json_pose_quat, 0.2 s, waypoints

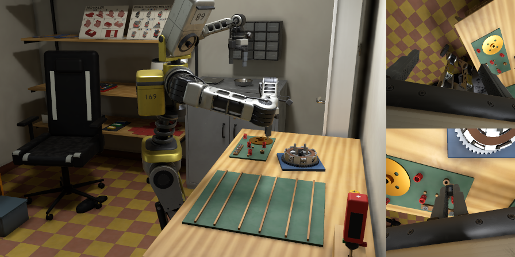R 423 -76 110, 0 0 -100, 4 -100 0, 11. L 378 332 351, 0 0 -100, 35 -94 0, 110. Base. Camera -76 -1640 640, 11 95 -30, 99 -12 -1
{"right": {"position": [0.423, -0.076, 0.110], "rotation": [0.002, -1.000, -0.018, -0.002], "gripper": 0.011}, "left": {"position": [0.378, 0.332, 0.351], "rotation": [0.000, -0.984, -0.178, 0.000], "gripper": 0.110}, "base": [0.000, 0.000, 0.000]}

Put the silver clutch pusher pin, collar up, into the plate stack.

{"right": {"position": [0.455, -0.105, 0.127], "rotation": [0.002, -1.000, 0.017, -0.001], "gripper": 0.000}, "left": {"position": [0.378, 0.331, 0.351]}}
